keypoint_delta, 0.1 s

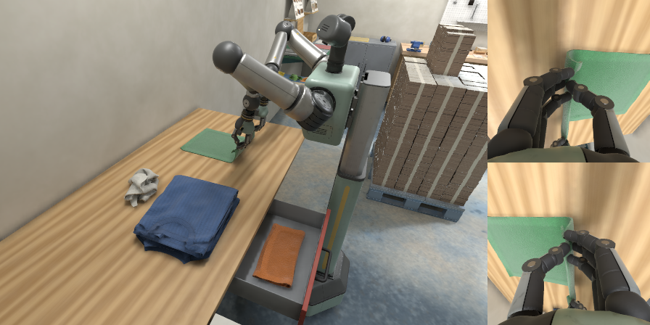R 80 681 1365, -20 98 9, 91 22 -36, 1, tips 0 -7 144, 23 2 144, 0 12 148, -23 3 144. L 3 682 1177, -20 98 8, -90 -21 37, 0, tips 0 5 143, 23 -1 144, 0 -13 149, -23 0 144. Base. Camera 1635, 2 55 83, 100 -3 0

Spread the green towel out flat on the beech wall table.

R486495506493497504484497508t500509496i500500500m500489496r500500501 L486495505488496505488498505t500492496i500500500m500513495r500500500 B500500500
